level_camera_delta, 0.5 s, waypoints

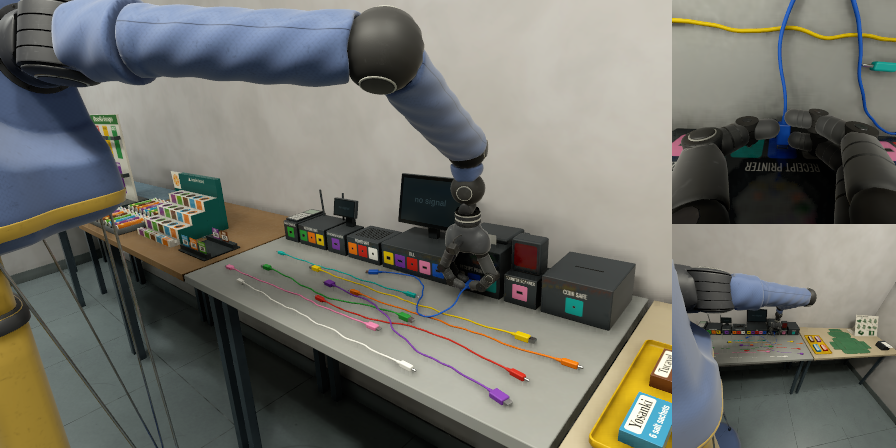R 283 540 1056, 2 100 8, -72 -5 70, 7, tips 0 -17 158, 15 10 159, -15 16 160. Base. Camera 570, -3 31 95, 100 9 0

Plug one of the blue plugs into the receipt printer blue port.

R486502486500500500493t500515492i500488494m500487494 B500500500
